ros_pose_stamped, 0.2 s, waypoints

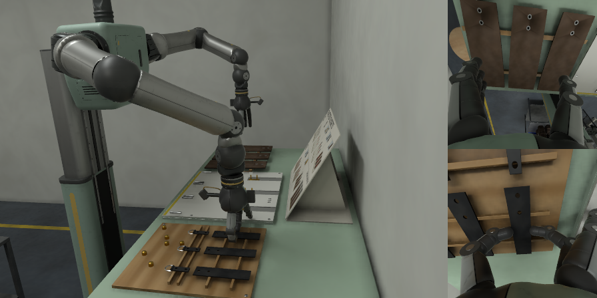R 536 -321 10, 1 0 -100, 2 100 0, 26, tips 0 -24 130, 23 102 129, 0 19 131, -23 100 131. L 444 398 146, -1 -1 -100, 1 -100 0, 126, tips 0 76 145, 23 -74 147, 0 -74 147, -23 -74 147. Base. Camera 718 -1165 505, -22 94 -28, 98 21 -6
right_pose: {position: {x: 0.5361, y: -0.3210, z: 0.0099}, orientation: {x: 0.008, y: 1.000, z: 0.001, w: 0.004}}
right_gripper: {position: 0.0259}
right_thumb: {thumb_x: 0.0000, thumb_y: -0.0242, thumb_z: 0.1298}
right_index: {index_x: 0.0230, index_y: 0.1024, index_z: 0.1292}
right_middle: {middle_x: 0.0000, middle_y: 0.0194, middle_z: 0.1311}
right_ring: {ring_x: -0.0230, ring_y: 0.1001, ring_z: 0.1314}
left_pose: {position: {x: 0.4441, y: 0.3984, z: 0.1457}, orientation: {x: 1.000, y: 0.004, z: -0.005, w: 0.003}}
left_gripper: {position: 0.1261}
left_thumb: {thumb_x: 0.0000, thumb_y: 0.0757, thumb_z: 0.1449}
left_index: {index_x: 0.0230, index_y: -0.0741, index_z: 0.1465}
left_middle: {middle_x: 0.0000, middle_y: -0.0741, middle_z: 0.1465}
left_ring: {ring_x: -0.0230, ring_y: -0.0741, ring_z: 0.1465}
base: {forward: 0.0000, left: 0.0000, turn_left: 0.000}

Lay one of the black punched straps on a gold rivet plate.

right_pose: {position: {x: 0.5359, y: -0.3211, z: 0.0102}, orientation: {x: 0.008, y: 1.000, z: 0.001, w: 0.004}}
right_gripper: {position: 0.0107}
right_thumb: {thumb_x: 0.0000, thumb_y: -0.0222, thumb_z: 0.1276}
right_index: {index_x: 0.0230, index_y: 0.0964, index_z: 0.1342}
right_middle: {middle_x: 0.0000, middle_y: 0.0142, middle_z: 0.1279}
right_ring: {ring_x: -0.0230, ring_y: 0.0991, ring_z: 0.1324}
left_pose: {position: {x: 0.4443, y: 0.3984, z: 0.1456}, orientation: {x: 1.000, y: 0.004, z: -0.005, w: 0.002}}
